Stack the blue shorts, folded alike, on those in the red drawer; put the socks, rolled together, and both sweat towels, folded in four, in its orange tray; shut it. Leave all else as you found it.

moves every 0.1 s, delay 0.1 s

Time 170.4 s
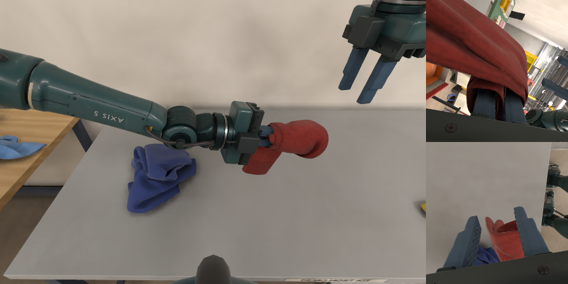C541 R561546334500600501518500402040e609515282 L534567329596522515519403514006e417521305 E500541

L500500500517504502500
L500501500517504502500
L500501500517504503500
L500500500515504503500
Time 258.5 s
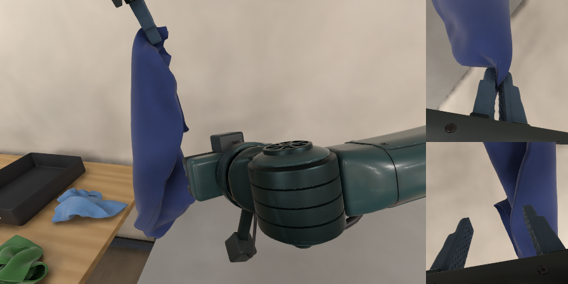C528 R494551326466543584407500463059e586520289 L468505356525585547471460587007e406498290 E509529

hold
hold
hold
hold
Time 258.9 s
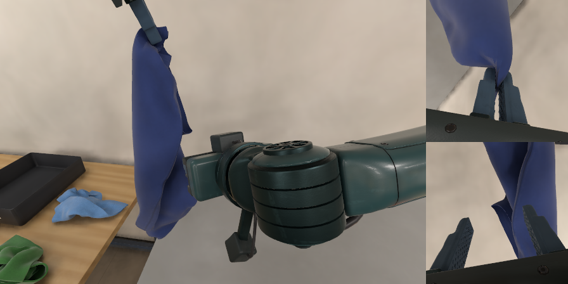C528 R494551326466543584407500463059e586520289 L468505356525585547471460587007e406498290 E509529

hold
hold
hold
hold
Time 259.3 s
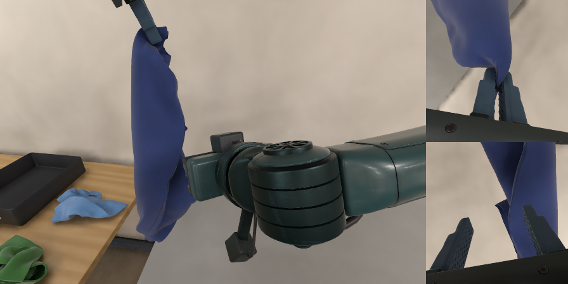C528 R494551326466543584407500463059e586520289 L468505356525585547471460587007e406498290 E509529

hold
hold
hold
hold
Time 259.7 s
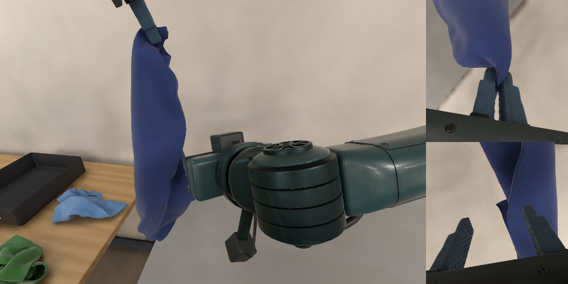C528 R494551326466543584407500463059e586520289 L468505356525585547471460587007e406498290 E509529

hold
hold
hold
hold
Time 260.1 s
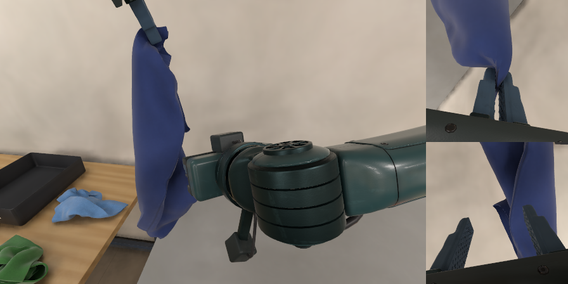C528 R494551326466543584407500463059e586520289 L468505356525585547471460587007e406498290 E509529

hold
hold
hold
hold
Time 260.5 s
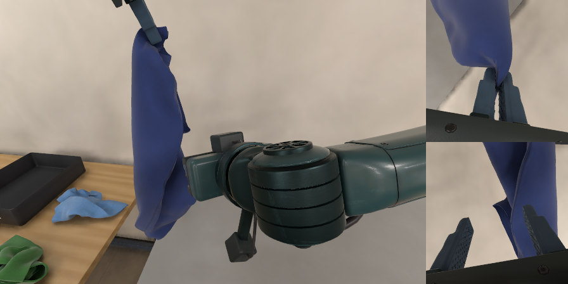C528 R494551326466543584407500463059e586520289 L468505356525585547471460587007e406498290 E509529

hold
hold
hold
hold
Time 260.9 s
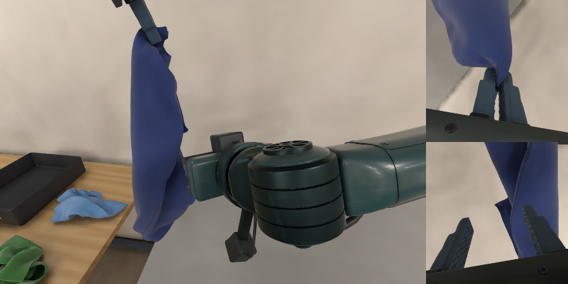C528 R494551326466543584407500463059e586520289 L468505356525585547471460587007e406498290 E509529

hold
hold
hold
hold
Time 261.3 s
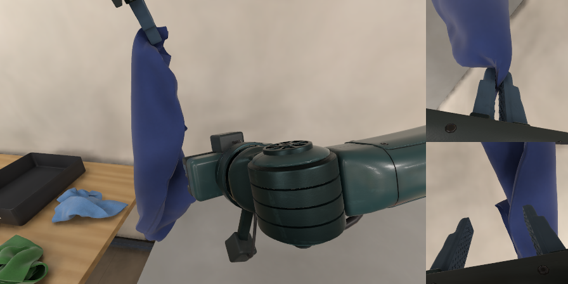C528 R494551326466543584407500463059e586520289 L468505356525585547471460587007e406498290 E509529

hold
hold
hold
hold
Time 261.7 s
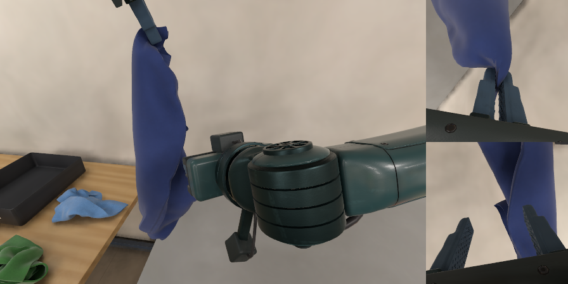C528 R494551326466543584407500463059e586520289 L468505356525585547471460587007e406498290 E509529

hold
hold
hold
hold
